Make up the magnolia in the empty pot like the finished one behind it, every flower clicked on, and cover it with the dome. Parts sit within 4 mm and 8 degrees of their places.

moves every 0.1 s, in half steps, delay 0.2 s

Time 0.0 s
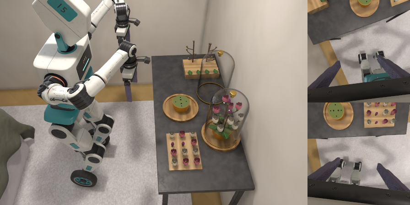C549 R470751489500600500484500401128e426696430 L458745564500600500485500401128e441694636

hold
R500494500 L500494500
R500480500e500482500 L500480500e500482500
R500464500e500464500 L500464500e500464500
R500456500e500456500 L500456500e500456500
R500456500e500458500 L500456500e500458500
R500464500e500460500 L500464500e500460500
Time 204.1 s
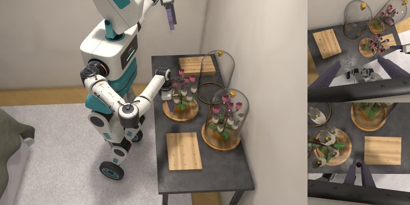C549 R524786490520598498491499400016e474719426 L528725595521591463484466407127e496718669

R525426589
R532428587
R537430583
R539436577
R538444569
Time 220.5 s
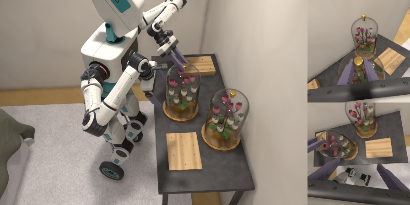C549 R507730467533591527484533407128e440715410 L542745525564566461447500415031e535696618

L499504502
hold
hold
L499494502
L496482502
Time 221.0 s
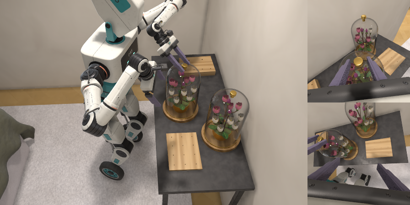C549 R506730467533591527484533407128e439715410 L542745525564566461447500415056e535696618

L492464507
L489448512
L484438528
L478438546
L476446552
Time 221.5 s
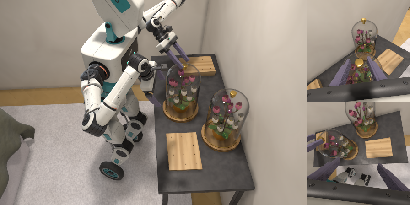C549 R507730467533591527484533407128e439715410 L541737527564566461447500415056e533693620

L477456548
L483470535e476492535
L490480523
L494490511
hold
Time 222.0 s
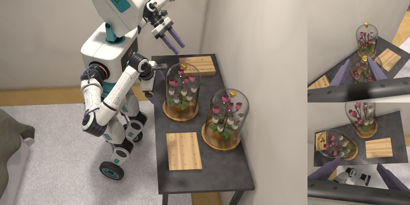C549 R506730467533591527484534407128e439715410 L535724539564566460447500415056e525690632

L500500500
hold
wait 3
L503502500
hold
hold
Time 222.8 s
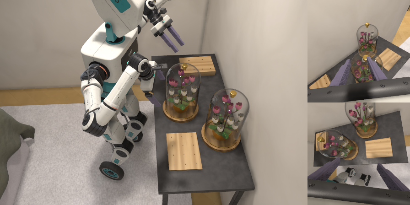C549 R506730467533591527484533407128e440715410 L534722540564566461447500415056e524689633

hold
hold
hold
hold
hold
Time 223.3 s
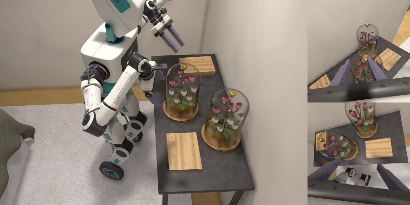C549 R506730467533591527484533407128e440715410 L534723540564566461447500415056e525689633

hold
hold
hold
hold
hold
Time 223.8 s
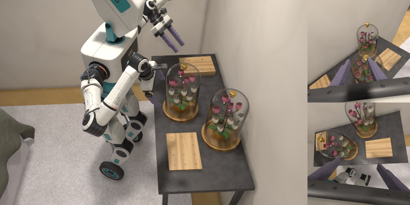C549 R506730467533591527484533407128e440715410 L534723540564566461447500415056e525689633

done
